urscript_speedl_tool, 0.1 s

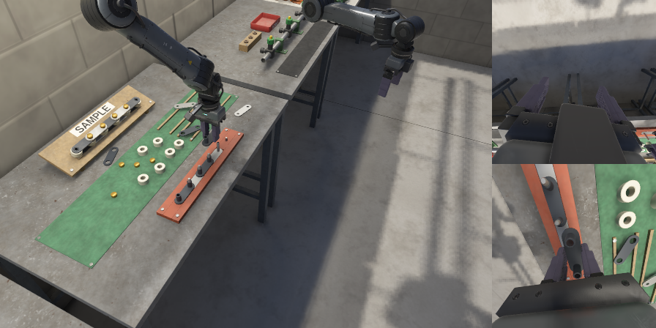R -106 790 923, 0 100 0, -89 0 46, 30. L 522 685 1080, 0 100 0, -65 0 -76, 94. Base. Camera 1726, 1 71 71, 100 -2 0

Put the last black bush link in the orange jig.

speedl(in_tool([-0.087, -0.045, 0.029, -0.02, -0.01, -0.05]), a=5) # right
rq_move(255) # right
speedl(in_tool([0.000, 0.000, 0.000, 0.00, 0.00, 0.00]), a=5) # left
rq_move(0) # left
set_base([0.000, 0.000, 0.00])
